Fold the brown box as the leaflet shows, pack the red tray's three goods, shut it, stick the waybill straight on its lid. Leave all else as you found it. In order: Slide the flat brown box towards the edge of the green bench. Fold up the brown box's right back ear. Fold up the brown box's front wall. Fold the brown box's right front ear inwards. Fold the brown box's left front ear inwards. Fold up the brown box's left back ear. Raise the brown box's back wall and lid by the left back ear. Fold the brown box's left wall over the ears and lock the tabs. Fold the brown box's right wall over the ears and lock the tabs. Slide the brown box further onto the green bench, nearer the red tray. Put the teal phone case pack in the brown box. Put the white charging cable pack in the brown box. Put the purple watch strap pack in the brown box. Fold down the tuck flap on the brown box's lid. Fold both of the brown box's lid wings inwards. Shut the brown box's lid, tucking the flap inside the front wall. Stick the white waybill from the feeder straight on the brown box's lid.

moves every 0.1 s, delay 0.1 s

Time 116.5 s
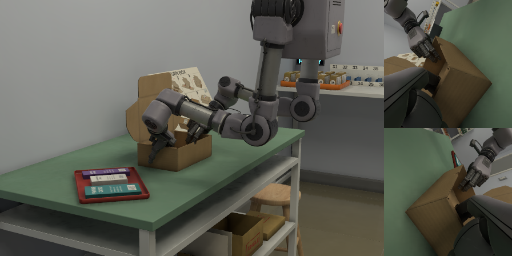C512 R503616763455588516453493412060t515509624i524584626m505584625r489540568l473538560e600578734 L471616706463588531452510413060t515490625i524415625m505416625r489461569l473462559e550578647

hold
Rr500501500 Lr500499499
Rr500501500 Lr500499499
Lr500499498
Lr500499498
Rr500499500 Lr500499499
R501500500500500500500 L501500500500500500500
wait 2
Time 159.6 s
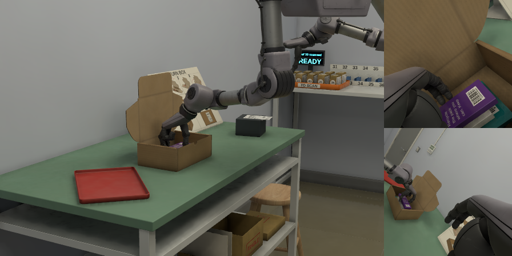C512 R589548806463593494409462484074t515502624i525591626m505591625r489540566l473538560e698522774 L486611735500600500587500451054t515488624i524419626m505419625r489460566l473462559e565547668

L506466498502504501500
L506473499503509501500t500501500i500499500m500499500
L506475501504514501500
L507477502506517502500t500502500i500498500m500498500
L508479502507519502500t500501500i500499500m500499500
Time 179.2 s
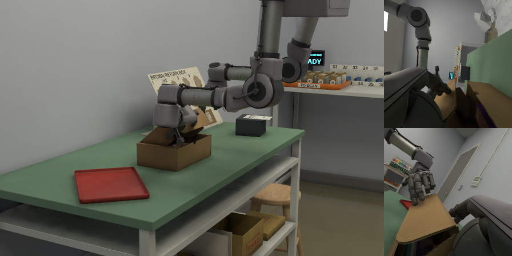C512 R497592749470582452440444442096t515493623i526605624m505605625r489540566l473538559e589545747 L491593712474557578424538447093t515509623i525405627m505395625r489459566l473463559e550548628

R503500506500499500500 L498500496
R507499512i500498501 L495499491t500498500i500500499
R510499516500499500500 L493499487i500500499
R510499516499500501500t501500501i500497501 L493499487500499499500i500501500
R509502512498504503500t499497501 L495502490502499496500t500502500
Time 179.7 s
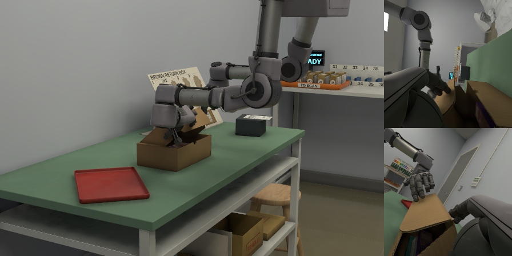C512 R500592755470582451441444442096t516493624i526604625m505605625r489540566l473538559e591544752 L489592708474557578424538447092t515507623i525403626m505395625r489459566l473463559e548547623

R507504507497510507500t499496500 L498504494506498493500t500504500i500503501
R507505504496513509500 L499505495507498491500i500504501
R507505504495514509500 L499506495507497491500
R506506504495514510500 L498506496508498491500i500504501
R506506504496514510500 L499506496508498491500i500505501
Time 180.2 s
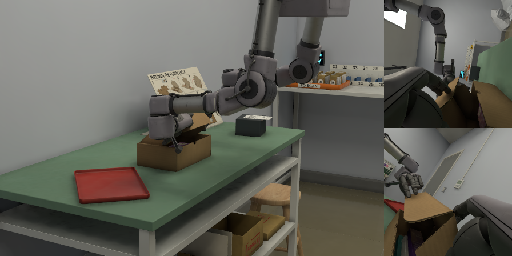C512 R503594758449572454439431460096t515489623i526602626m505605625r489540566l473538559e603546752 L488595705479550584433555450096t515511623i525404627m505395625r489459566l473463559e543547620

R506505503496514509500i500502499 L499505496507498491500
R506505504495514509500 L499505496507497491500i500504501
R506506503495514510500i500503499 L499506495508497491500
R506506503495514510500 L499506495508498490500i500502500
R506506503496514509500i500504499 L500506496507498490500
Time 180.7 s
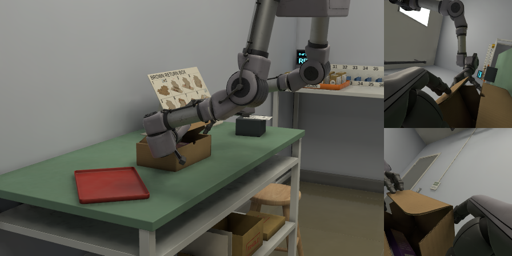C512 R505596760428559464444419481096t515489624i526603625m505605625r489540566l473538559e611546751 L488597703483541590446572457095t515511623i525406627m505395625r489459566l473463559e537546621

R505506503496513509500 L500506498507498491500i500501500
R500504495497509506500 L505505507503496496500
R493501486i500499500 L509503516499495501500i500502501
R493500487 L510502516495493505500
Ri500498501 L506503512493490507500i500501500
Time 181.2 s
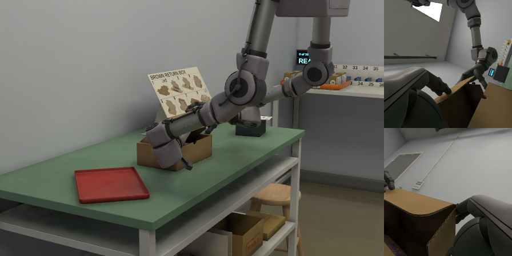C512 R504597758419551472449414492096t513488623i526605624m505605625r489540566l473538559e612547747 L490599707478539589452575455096t512514622i525406627m505395625r489459566l473463559e541547623

L504504510492488508500i500500499
R499500498500499501500t503501501 L503504510492488508500t504494502i500498499
R498501498500495499500 L502504509493491507500t505494503
R498501497501490497500t504502501 L502504507492493507500t506492503i500501501
R497501497501487496500t505502501 L501504507492494506500t507491503i500499500
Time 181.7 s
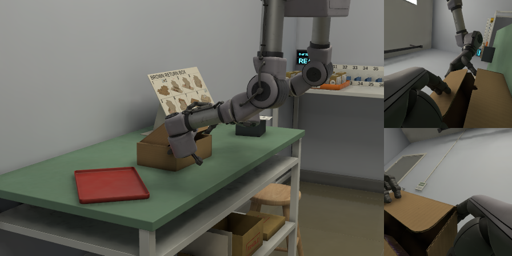C512 R504597757422553467448415487096t513488623i526605625m505605625r489540566l473538559e611547748 L490601710458547577452561437096t512515622i525404627m505392624r489459566l473463559e554547622

R498501496501486496500i500499500 L501504507491494506500t507490504i501494499m500504502
R498501497501485496500t506502501 L502505508491494506500i501492498m500505502
R498502496501486495500t506503501 L502505508491494506500t506489504i501493498m500506502
R498502495501487495500t507504502 L502505506492496505500m500507501
R498502495501487494500t508504502i500501500 L502504504494499504500t506489503m500507501
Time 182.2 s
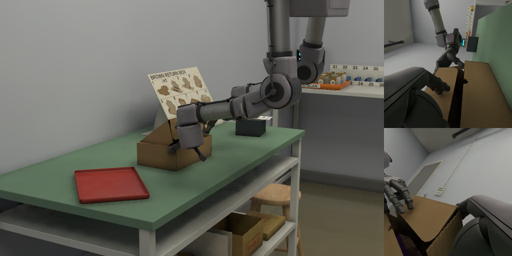C512 R503598755436560452447420471096t512488623i526604625m505605625r489540566l473538559e603545753 L490603711446552566451544425096t514513623i526398626m505393625r489459566l473463559e563547626

R499502494502487494500 L502504504495500503500t505492503i500498500m500504501
R499502493502488494500t508505502 L503504504494501503500t502491503i500501501m500504501r500500499l500500499
R500503493502488494500 L503505504494501503500t501492503r500500497l500500498
R499503493503488494500t507506502i500497501 L503504503495501503500l500500497
R499504492505487492500t507507502 L502503502496502502500m500501500r500500497
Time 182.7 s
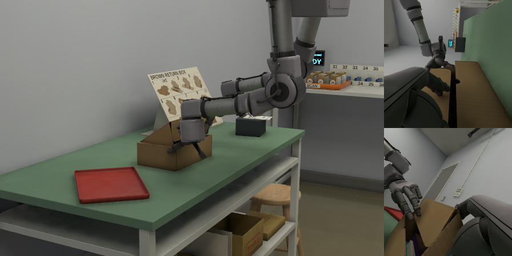C512 R503599754453568444448428455096t515487623i526606624m505605625r489540566l473538559e594544755 L491605712444555562446533422096t513512623i525401626m505398626r489459564l473463557e566547629

R499505490507487491500i500497501 L502503501497503501500r500500497l500500498
R498505489508487490500t501508502m500498500r500500499 L502502501498504501500t503494502m500498500l500500498
R499505490508487490500t497510503i500495502m500496501r500500497l500500498 L502501501499504501500t503496502i500497499r500499497l500499498
R500504492506491493500t497509503 L501501501t504497501m500497500r500499499l500499499
Rm500498500r500500497l500500497 L500501501500500500500l500499500
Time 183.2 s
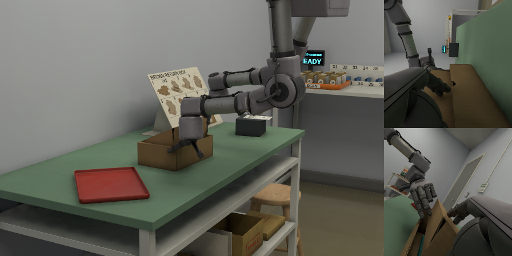C512 R503600751475581446450442436096t515487623i526605625m505601626r489540564l473538558e585542753 L492606711447557563440528425096t511515622i525401626m505396626r488459560l473462554e565547630

Ri500498501r500500497 Lt504493502m500499500r500500501
Rr500500497l500500498 Lt504494503l500500501
Rt501506502i501500500m500502500l500500498 L500500502502500498500t504494503i500497499r500501501
R500503496503497498500t501505502r500501499l500501498 L501499500503504497500t504495503r500501502l500500501
R500504494505495496500t501504501m500502500r500501500l500501500 L501497497505509495500i500496499m500499500l500500502
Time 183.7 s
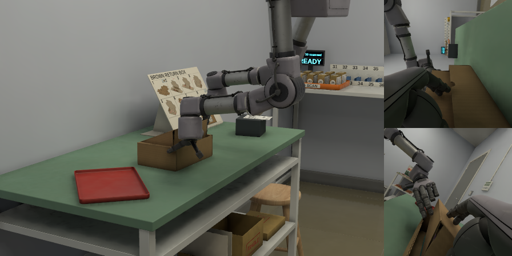C512 R503601750477582448449444434096t514487623i526606624m505602626r489540560l473538554e584542753 L492605711449557565438528427096t511515622i525401626m505396625r489459561l473462556e564547629

R499505493507494495500t501507502i500496501m500499500 L500497494506511494500t504495502i500497499r500500502
R500505493507494494500t501509502m500498500 L500497494506511494500t504491503i501500500m500503500r500499500l500500501
R500505493509494493500t501509503r500500499l500500499 L501498494504510496500t503497501i500498499m500501500r500500503l500501503
R500506493510494493500t500508502 L501498496503508497500r500501503
R499506493510494493500t500505502m500501500r500501499 L501499497502507498500t503497501i500497499
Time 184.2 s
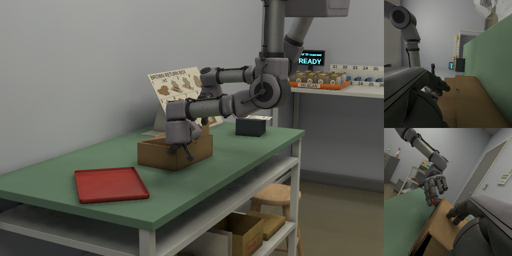C512 R504603748490590459452459422096t515489623i526603625m505601626r488541560l473539554e579542747 L493604709466554577429538441096t514514622i526397625m505396625r489460565l473463559e553548625

R500507494510495493500t500504501i500501500 L500500497501506498500t503495502
R499507494510496494500t500502501m500502500r500500501l500500501 Lt503494502
R500507494510496494500i500502500r500499502 L501500499500502499500t502494502
R500506495510496494500t500502501r500499502l500500502 Lt502494502
R500506495510497494500r500499502 Lt502493502
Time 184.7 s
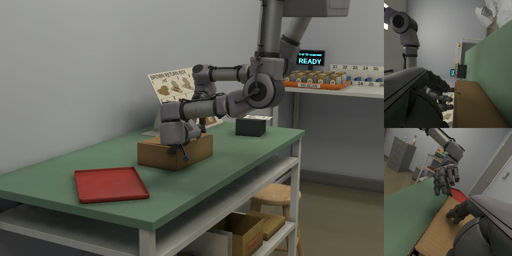C512 R504606747502597475455478413096t515486622i526604625m505604625r489541561l473539555e575541740 L493604708471554579426540445096t515513623i526396625m505396625r489460566l473463560e550548625

R500504497507498496500t500507502i500499500m500498500
R501503498t500509503r500500499l500500499 Lt502492502
R501504498502500498500t500507502m500498501r500501498
Rt500505502i500504499 Lt502491503
Rt500504501m500499501r500501500
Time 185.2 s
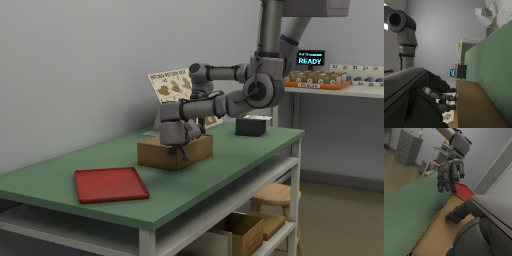C512 R504606747505598480456484412096t515486622i525599626m505605624r488541560l473539555e574541738 L493604708471554579426540445096t515513623i526396625m505396625r489460566l473463560e550548625

R502503499t500504501i501505498r500500501l500500501 L501500500
R505501504r500499502 L498498494t503490503
R508496511t500505502i500502499r500499502l500499502 L494493488
R509486513r500499502 L492479485t502492502
R506476512t500502501i500503499 L492466486499499498500t499499500i500502501m500502500
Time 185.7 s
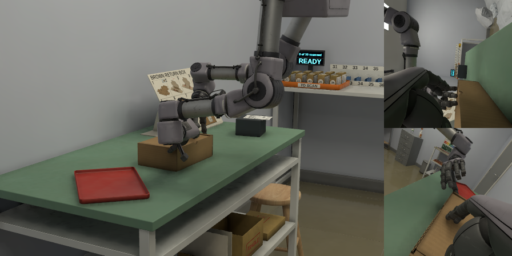C512 R506604750506598481456485412096t515490624i525600626m505604625r489540563l473538557e575542739 L491600704471554579426540446093t518504626i526396625m505396625r489460566l473463560e550547621

R505477507500502500500r500500502l500500501 L493462485497496494500t498504499
R505482504499504502500t500502500i500502499m500498500r500500503l500500503 L493464483495493489500t498504499i500503501m500501500
R506487501498506504500t500503501 L494469482493491486500i500501500
R506488500497508505500t500514503i500496501m500492501r500500499l500501500 L494474483493490485500t499493502i500503501m500504501r500500499l500500499
R508488498496511507500t500503500i500502499m500497500r500500501l500500501 L494476483493490485500t499500500i500499500m500501500r500500501l500499500
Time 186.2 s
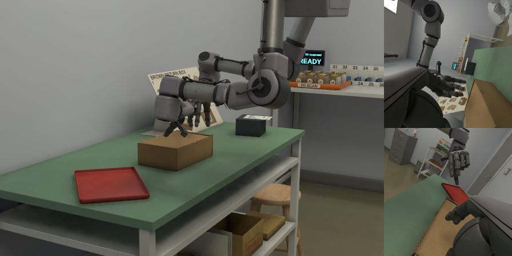C512 R508594752499598479450481416089t515495625i525597627m505601625r489540565l473538559e583544739 L488583695474567570442547434092t515506625i525399626m505398626r489460566l473463560e552544607

R509489497495514509500t500502499i500500498m500496500r500500501 L494477483493490485500t500498500i500503500m500504500
R509491496495515510500i500499498m500496499l500499501 L495478483492491485500t500500499i500502500m500504500r500500501
R509491496495515510500t500502499i500495498m500495500 L494477483492490485500i500501499
R508492496495513510500t500505500i500498499m500495500 L494478484493490485500t500498499i500497498m500504499l500501500
R507493496496512509500t500506500i500496500m500495500 L494478484493490485500t500497499i500498498m500504499
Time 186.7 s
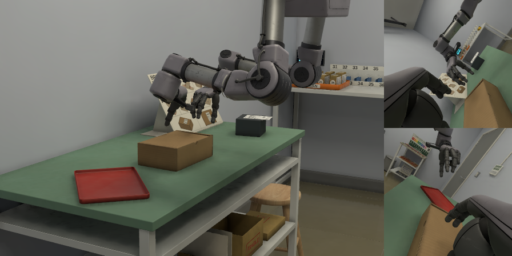C512 R512589750478594473435465432078t516500624i525593625m505594625r489540566l473537560e603548737 L486572686483581556468550419083t515503625i525405627m505404626r489460567l473462560e549538593

R507494496496512508500t499506500i499494500m500495500 L493477484492490485500t500496500i500501498m500504500
R507494495496512508500t499505500m500495500 L493477483492491485500t500492501i500498499m500504500r500500499l500500499
R507494496496512508500t500505500i499495500m500495500 L493477483493491484500t500498500i500496499m500501500
R507494496496512508500t500505500i499494500m500495500 L494478483493491485500t500499500i500500499m500502500
R507494496496512508500t500505500m500495500 L496486489495493490500
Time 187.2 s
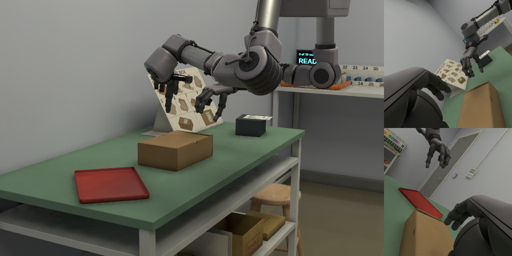C512 R515585748459587473428451450062t515508624i524585625m505586625r489540566l473537560e618548733 L483560676499590544495543410077t515497625i525402626m505408625r489460566l473463559e539527579

R507494496496512508500t500505500i499495500m500495500 L498495496i500504500l500500501
R507495496496511508500t500505500i500495500m500495500 Lt500499500m500501500
R507495495496511509500t500505500i500495500m500495500 Lt500484500i499509501m500508499r500499499l500500499
R507494495497512508500t500504500i500495500m500495500 L500500500t499500500i500501500m500499500r500500501l500499500
R507494496497512508500t500505500i500495500m500495500 Lt500501500i500501500m500499500r500500501l500499500
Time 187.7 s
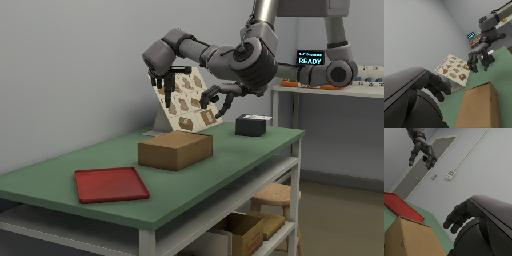C512 R518582746442578478428438469047t515515624i523577625m505578625r489540566l473537560e631545726 L483559675501591542499542409062t515489625i524410626m505414625r489460565l473462559e538525577

R506494495496512508500i500495500m500495500 Lt500508500m500496501l500500501
R506495495496511508500t500504500i500495500m500495500 Li500501500
R504497496497507505500t500504500m500495500 Lm500499500
R501499498499503503500t500504500i500498500
R499499500t500502500m500499500
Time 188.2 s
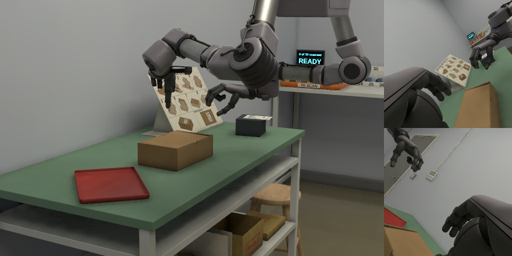C512 R520579744431571483431429484034t515521624i523571625m505570625r489540566l473537560e637542721 L483559675501591542499542409072t515497625i524409626m505409625r489460566l473462560e538525577

Rt501512498i499493499m500494499r500500498l500501498
Rt500501500i500499500m500500501r500500499l500500499
Rt500504500i500499500m500498500
R500500501t499496501i500503501m500503501r500500501l500500501
Rm500502500
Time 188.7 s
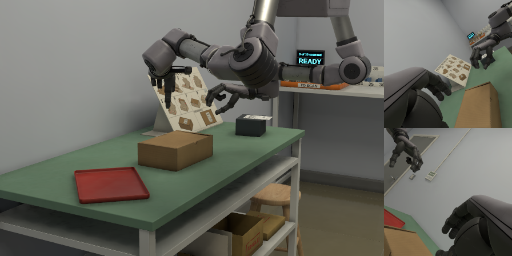C512 R520579744431570483431429483027t515526624i522568625m505568625r489540565l473537559e637542721 L483559675501591542499542409072t515497625i524409626m505409625r489460566l473462560e538525577

hold
Rt500499500i500501500
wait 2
B501498498
B503491490
B507480478
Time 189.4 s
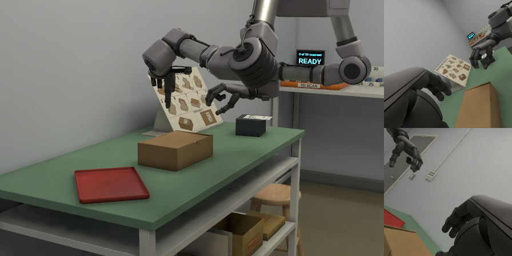C512 R520579746431570484431429484031t515524624i523570626m505570626r489540566l473538559e638542722 L483559677501591542498542409072t515497625i524409626m505409625r489460566l473462560e537525579

B512468465
B516457454
B518449445
B519442438
R501500500 B521437432
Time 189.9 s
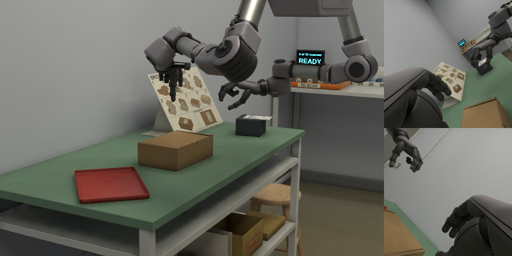C512 R538579780429570496430429496031t515524624i523570626m505570626r489540566l473538559e650542737 L489559718508591541483542411072t515497625i524409626m505409625r489460566l473462560e526525612

B521435430
B522433428
B521435430
B520440434
B518446441
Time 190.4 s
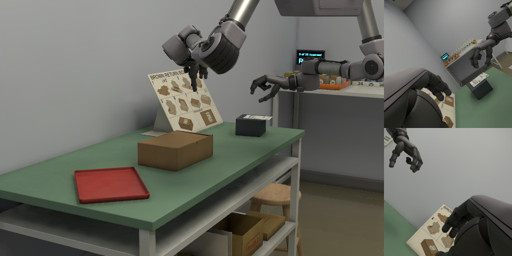C512 R573579824430570513431429513031t515524624i523570626m505570626r489540566l473538559e671542754 L511559776518591538462542418072t515497625i524409626m505409625r489460566l473462560e521525663

B516454450
B512465461
B509475472
B505486485
hold
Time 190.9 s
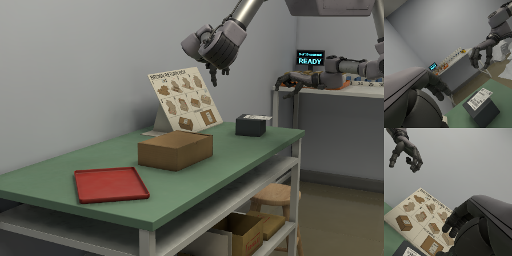C512 R596579842433570522433429522031t515524624i523570626m505570626r489540566l473538559e684542760 L528559803523591535451542424072t515497625i524409626m505409625r489460566l473462560e523525690

hold
hold
hold
hold
hold
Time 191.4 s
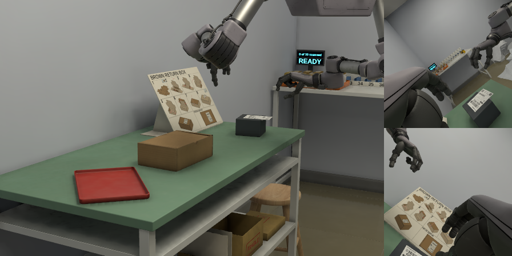C512 R595579842433570522433429522031t515524624i523570626m505570626r489540566l473538559e683542760 L528559802523591535451542423072t515497625i524409626m505409625r489460566l473462560e523525690

R498519499502500506500t500501500i500499500m500499500
R497537498504500511500i500498500m500498500
R498548500505500514500t500505499i500496499m500497499
R499545501505500514500t500501500i500498500m500498500
R499544502505501514500t500504499i500497499m500498499
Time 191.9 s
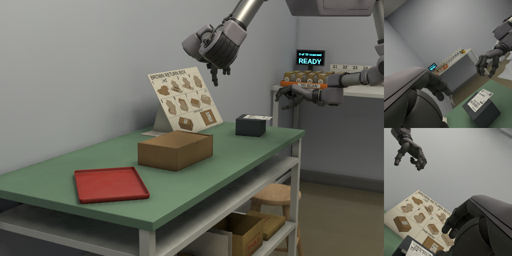C512 R594595841421556526446417517026t515527624i522567625m505568625r489540566l473538559e684545772 L528559803523591535451542423072t515497625i524409626m505409625r489460566l473462560e523525690

R499541501504501513500t501509498i500495499m500496499r500500497l500500498
R498528500503500509500t500499500i500501500m500500501r500499500l500499500
R499513500502500504500t500497501m500501501r500500501
Ri500503501l500500501
hold
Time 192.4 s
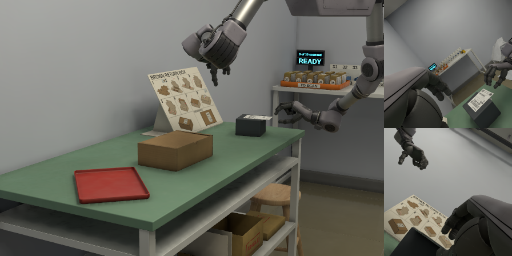C512 R593606842415544529459410514025t515527624i522567625m505567626r489540566l473537559e676547785 L528559803523591535451542423072t515497625i524409626m505409625r489460566l473462560e523525690

hold
R500501500
R499501500i500499500m500499500
R492501503500500501500
R485502505500500502500t500501500
R481502507i500499500m500499500
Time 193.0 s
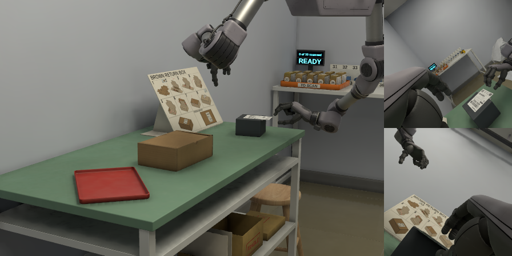C512 R590607843414543529460410514025t515527624i522566626m505566626r489540566l473538559e673548787 L528559802523591535451542423072t515497625i524409626m505409625r489460566l473462560e523525690

R482502507500500501500t500502500i500498500m500499500
R482502506500500501500t500504499i500497499m500497499r500500499
R484502505500500501500t501510498i500494499m500495498r500500497l500500498
R490501503500500501500t500500501i500501500m500499500r500500499l500500501
Rt500497501i500502501m500502501r500500501l500500501
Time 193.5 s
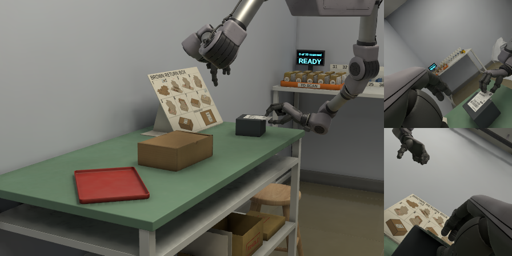C512 R582608845414541529462409514014t516534623i522562625m505562624r489540564l473538559e665548793 L528559803523591535451542423072t515497625i524409626m505409625r489460566l473462560e523525690

R500500500l500500501
Rt500502500i500498500m500498500
Rt500506500i499494500m500495500
Ri499494500m500495500
Rt500505500i499494500m500495500
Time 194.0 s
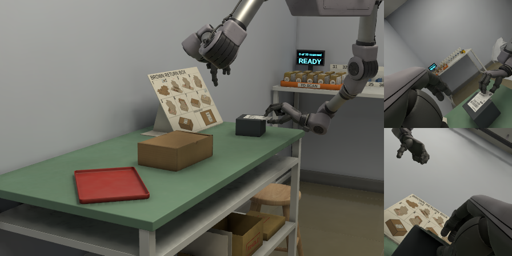C512 R582608845413541529462409514011t515534625i522560626m505560625r489540566l473538560e665548793 L528559803523591535451542423072t515497625i524409626m505409625r489460566l473462560e523525690

Rt500505500i499494500m500495500
Rt500505500i499494500m500495500
Rt500505500i499494500m500495500
Rt500505500i500497499m500495500
Rt500506498i500495498m500497499r500500499
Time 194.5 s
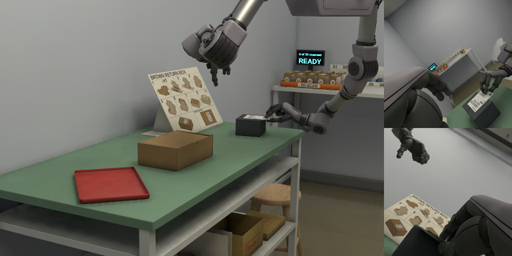C512 R582608845413541529462409514001t515539625i521554627m505554626r489540566l473538560e665548793 L528559803523591535451542423072t515497625i524409626m505409625r489460566l473462560e523525690

Rt501514494i499491496m500494496r500500497l500500498
Rt503522490i499489495m500491494
Ri499489495r500500497l500500497
Ri499490495r500500497
Rt502519492i499490495l500500498
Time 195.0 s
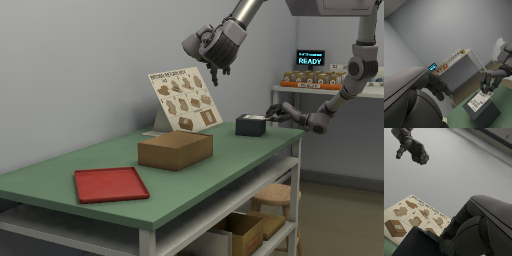C512 R582607845413540529462408514000t515541624i521552626m505553625r489540562l473538557e665548793 L528559803523591535451542423072t515497625i524409626m505409625r489460566l473462560e523525690

Ri499490495r500500497l500500498
Ri499490495l500500498
Ri499490495r500501497l500500498
R500501500
R499495501499500497500i499490495m500493496r500501498l500501498
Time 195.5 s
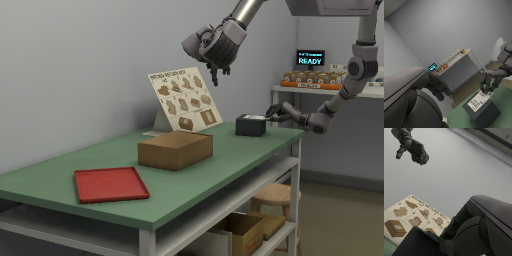C512 R582607845413540529462408514000t515541624i521552626m505553624r488541558l473538554e665548793 L528559803523591535451542423072t515497625i524409626m505409625r489460566l473462560e523525690

R498488501499500495500
R498481501499500495500i499490495r500501498l500501498
R500478501499500497500
R503476500
R505475499500500501500t504519492i499492496r500501500l500501499
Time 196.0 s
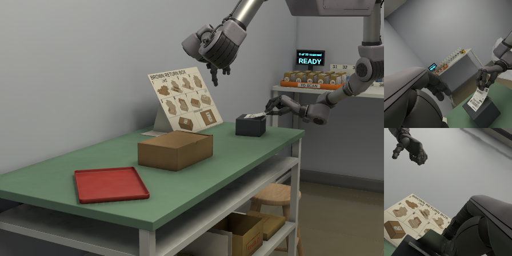C512 R581598846416546528457411515000t514541624i521550625m505552624r488542556l473539551e671548781 L528559803523591535451542424072t515497625i524409626m505409625r489460566l473462560e523525690

R506474499501500503500
R507472501502500506500
R509471505503500508500
R509473506503500508500
R506483504502500506500
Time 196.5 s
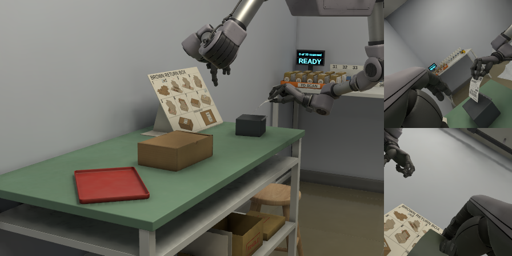C512 R585584847412537529465407512000t515541624i521550625m505552624r488543556l472540551e678547778 L528559803523591535451542424072t515497625i524409626m505409625r489460566l473462560e523525690

Rt504520491i499492495m500494497l500501500
R500500500
hold
Rt503517493i499488495
hold
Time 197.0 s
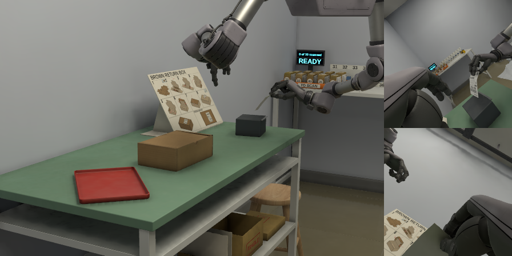C512 R586582847411534530468406512000t515543623i521554626m505553624r488543556l472541551e678547779 L528559803523591535451542423072t515497625i524409626m505409625r489460566l473462560e523525690

R499500500
hold
hold
hold
B499501500
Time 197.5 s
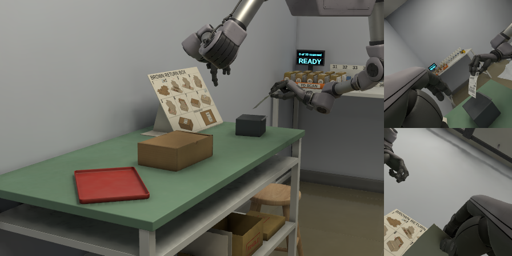C512 R586582847411534530468406512000t515543623i521553626m505553624r488543556l472541551e678547779 L528559803523591535451542423072t515497625i524409626m505409625r489460566l473462560e523525690

B498504499
B496510498
R499500499 B493516497
B489523496
Rt502516493i499487494 B486530494
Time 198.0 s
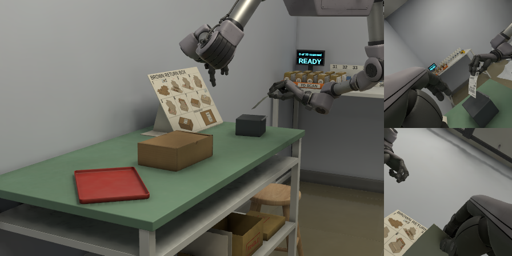C512 R582582842411534530468406512000t515543623i521553626m505553624r488543556l472541551e674547773 L524559798523591535451542424072t515497625i524409626m505409625r489460566l473462560e518525685

B484536493
B481542492
B479547491
B476552489
B475555489
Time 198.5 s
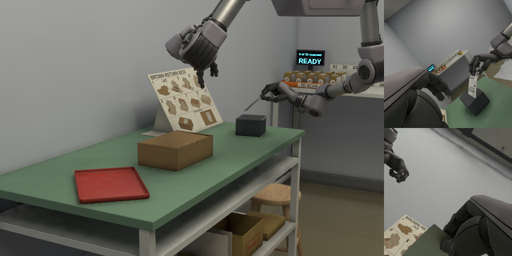C512 R571582824412534533468406513000t515543623i521553625m505553624r488543556l472541551e661547752 L511559781524591534448542425072t515497625i524409626m505409625r489460566l473462560e502525669

B473560488
B472563488
B470565487
B470566487
B469568486
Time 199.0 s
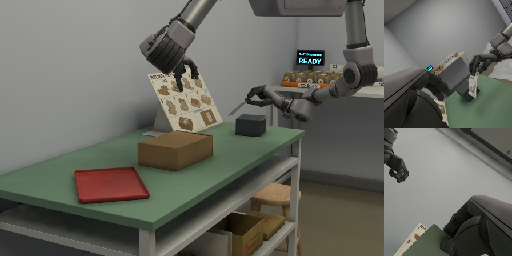C512 R553582797414534537469406514000t515543623i521553625m505553624r488543556l472541551e639547721 L492559758526591533445542428072t515497625i524409626m505409625r489460566l473462560e477525646

B468571486
B469569486
B469569486
B470567487
B470566487
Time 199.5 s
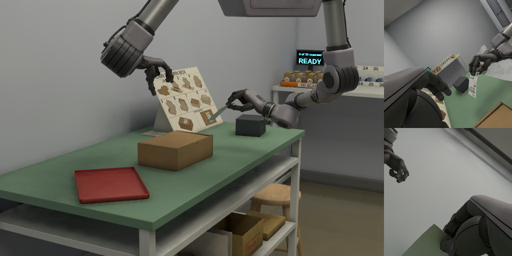C512 R532582769416534541469406516000t515543623i521553625m505553624r488543556l472541551e614547689 L468559733527591532442542431072t515497625i524409626m505409625r489460566l473462560e448525622

B471564487
B473560488
B475557489
B477551490
B478547490
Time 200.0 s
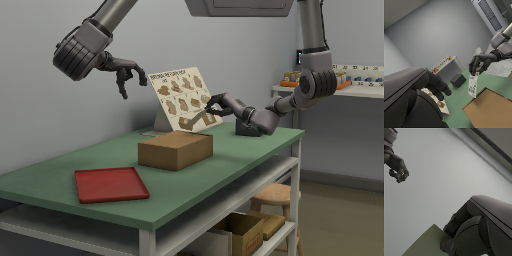C512 R512582746417534545470406517000t515543623i521553625m505553624r488543556l472541551e591547663 L448559713529591531439542433072t515497625i524409626m505409625r489460566l473462560e423525602

B481541492
B484536493
B487530494
B489523495
B492517497
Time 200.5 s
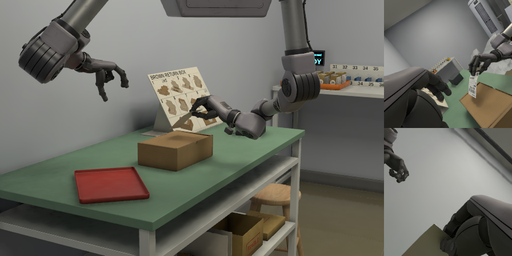C512 R501582733419534547471406518000t515543623i521553625m505553624r488543556l472541551e578547648 L435559701529591530437542435072t515497625i524409626m505409625r489460566l473462560e408525592

B495510498
hold
hold
Rt503515494i499486494
hold
